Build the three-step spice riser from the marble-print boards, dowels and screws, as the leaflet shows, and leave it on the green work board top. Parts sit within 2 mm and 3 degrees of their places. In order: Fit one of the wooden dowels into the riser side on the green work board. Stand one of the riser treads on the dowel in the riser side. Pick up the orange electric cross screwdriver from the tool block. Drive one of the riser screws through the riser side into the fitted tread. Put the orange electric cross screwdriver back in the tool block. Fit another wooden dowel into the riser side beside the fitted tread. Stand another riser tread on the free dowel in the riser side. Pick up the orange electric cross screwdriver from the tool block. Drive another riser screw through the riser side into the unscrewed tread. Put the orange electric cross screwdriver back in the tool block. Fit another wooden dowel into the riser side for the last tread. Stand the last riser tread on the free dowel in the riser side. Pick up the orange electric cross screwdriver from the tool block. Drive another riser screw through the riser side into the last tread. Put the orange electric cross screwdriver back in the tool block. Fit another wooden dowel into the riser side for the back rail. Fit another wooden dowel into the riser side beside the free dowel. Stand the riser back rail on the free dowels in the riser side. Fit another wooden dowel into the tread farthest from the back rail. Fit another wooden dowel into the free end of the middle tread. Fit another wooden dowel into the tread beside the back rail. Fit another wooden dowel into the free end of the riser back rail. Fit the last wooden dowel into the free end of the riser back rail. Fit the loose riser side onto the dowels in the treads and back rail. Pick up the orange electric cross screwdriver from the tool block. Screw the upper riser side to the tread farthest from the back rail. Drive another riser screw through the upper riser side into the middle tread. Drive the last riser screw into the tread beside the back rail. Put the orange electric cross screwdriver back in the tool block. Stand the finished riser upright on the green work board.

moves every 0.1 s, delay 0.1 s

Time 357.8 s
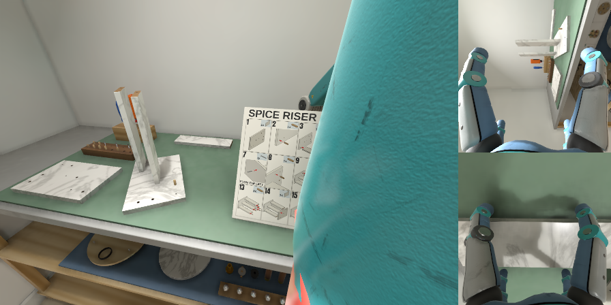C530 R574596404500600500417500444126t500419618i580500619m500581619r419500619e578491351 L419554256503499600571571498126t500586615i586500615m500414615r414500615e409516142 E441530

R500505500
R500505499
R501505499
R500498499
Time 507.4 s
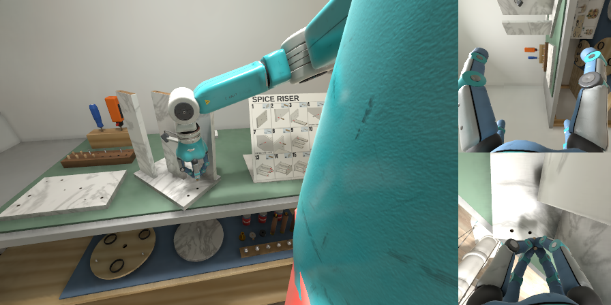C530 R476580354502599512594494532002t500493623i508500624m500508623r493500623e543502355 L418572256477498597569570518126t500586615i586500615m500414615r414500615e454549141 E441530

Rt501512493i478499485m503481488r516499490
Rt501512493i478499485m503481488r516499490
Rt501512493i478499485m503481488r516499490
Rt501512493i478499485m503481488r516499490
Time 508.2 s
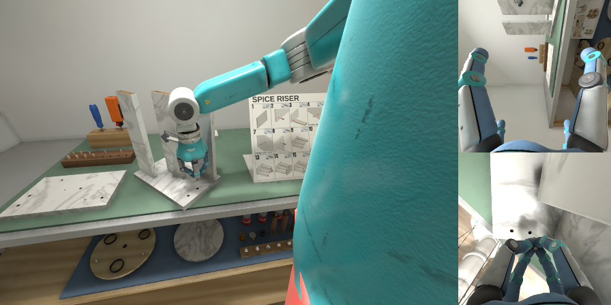C530 R476580354502599512594494532002t500493623i508500624m500508623r493500623e543502355 L418572256477498597569570518126t500586615i586500615m500414615r414500615e454549141 E441530

R500505498499500500500t501514491i476499482m503478485r519499487
R500510497498500500500t501514491i476499482m503478485r519499487
R500513497498500500500t501514491i476499483m503478485r519499487
R501512498t501514491i476499483m503478485r519499487
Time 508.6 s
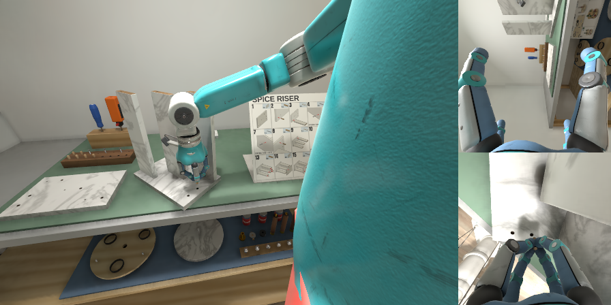C530 R475584354502600510594495532002t500493623i508500623m500508623r493500622e542504354 L418572256477498597569570518126t500586615i586500615m500414615r414500615e454549141 E441530

R501510498499500500500t501514491i476499483m503478485r519499487
R500508499t501514491i476499483m503478485r519499487
R500506499t501514491i476499483m503478485r519499487
R501503500t501514491i476499483m503478485r519499487
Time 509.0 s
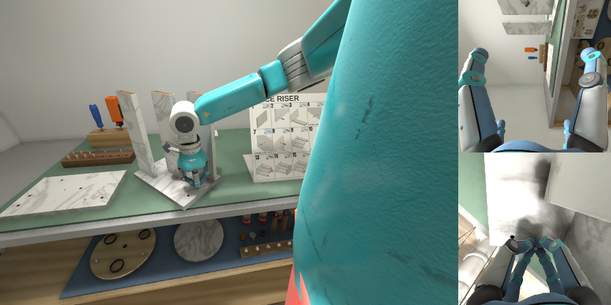C530 R475588353503600508594495532002t500493623i508500623m500508623r493500622e541506353 L418572256477498597569570518126t500586615i586500615m500414615r414500615e454549141 E441530

R501503500t501515490i474499480m503475482r521499485
Rt501517489i471499478m503473480r524499483
Rt501519487i469499475m503471477r526499480
Rt501519487i469499475m503471477r526499480
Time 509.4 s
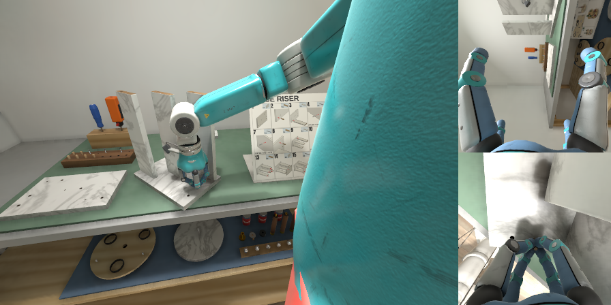C530 R475589353502600508594495532002t500493623i508500623m500508623r493500622e541507353 L418572257477498597569570518126t500586615i586500615m500414615r414500615e454549141 E441530

Rt501519487i469499475m503471477r526499480
R501502500t501526479i462499462m502463464r534499468
R501504500t501533466i456500441m501457444r541500448
R501506500t501534465i456500439m501457442r541500447
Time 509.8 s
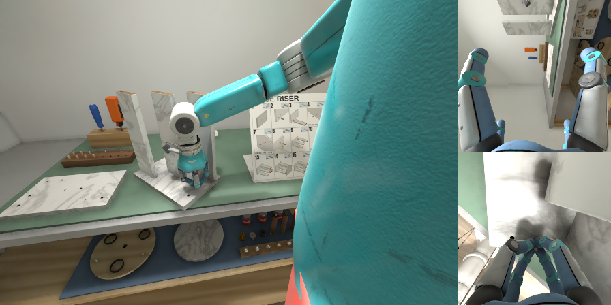C530 R475589353502600508594495532001t500494622i508500623m500508623r494500622e541507353 L418572257477498597569570518126t500586615i586500615m500414615r414500615e454549141 E441530

R501508500t501533466m501456442r540500448
R502509501t501532468i456500438m501456442r540500450
R502509501t501531469m501456442
R502510501t501531469m501456442
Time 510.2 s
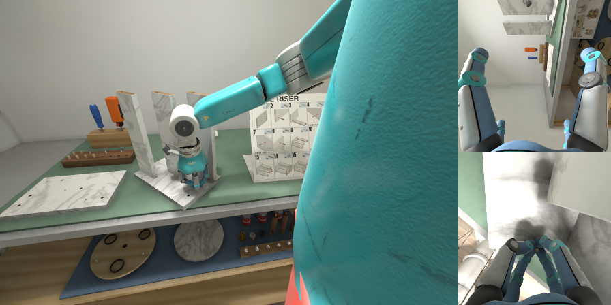C530 R475590353502600509594495532000t500496621i507500623m500509623r495500621e540508353 L418572257477497597569570518126t500586615i586500615m500414615r414500615e454549141 E441530

Rt501531469i457500439m501456441
Rt500531467i457500442r540500447
hold
hold
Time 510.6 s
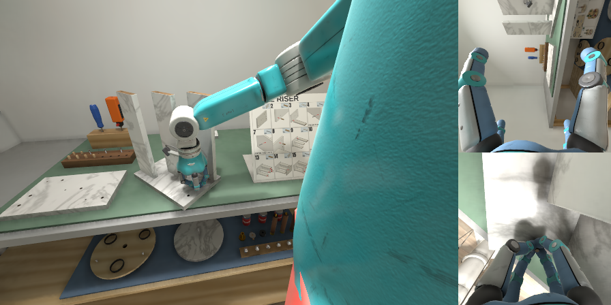C530 R475591353502600509594495532000t500496620i507500622m500510623r495500621e540508353 L418572257477497597569570518126t500586615i586500615m500414615r414500615e454549141 E441530

R503503501
R503500501t500526477i462500460m500459459r536500463
R503499501t500510494i483500490m500482490r516500490
Rt500499500i501500500m500501500r501500500
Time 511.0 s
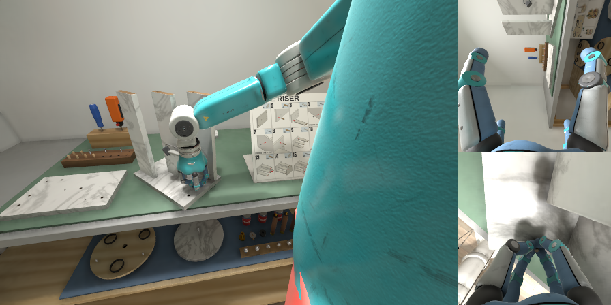C530 R475590353503600508594495533001t500496621i507500622m500510623r494500621e541508353 L418572256477498597569570518126t500586615i586500615m500414615r414500615e454549141 E441530

Rt500498500i502500500m500501500r499500500
Rt500497499i502500499m500502499r497500499
Rt500497499i503500499m500503499r497500499
Rt500492501i507500499m500505499r492500500
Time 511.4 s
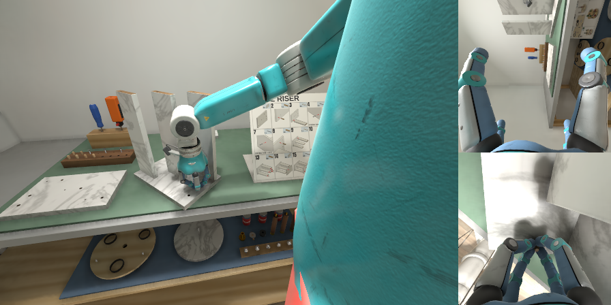C530 R475591353503600508594495532007t500493621i511500623m500513624r492500621e541508353 L418572256477498597569570518126t500586615i586500615m500414615r414500615e454549141 E441530

Rt500490502i508500500r491500502
Rt500493502i505500501m500503500r494500502
Ri502500501m500501500
hold
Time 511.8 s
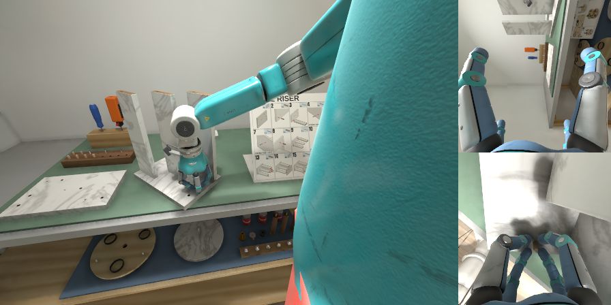C530 R476591353503600508594495532020t500484623i517500623m500517623r484500623e541508353 L418572256477498597569570518126t500586615i586500615m500414615r414500615e454549141 E441530

hold
hold
R500494499
R500488499
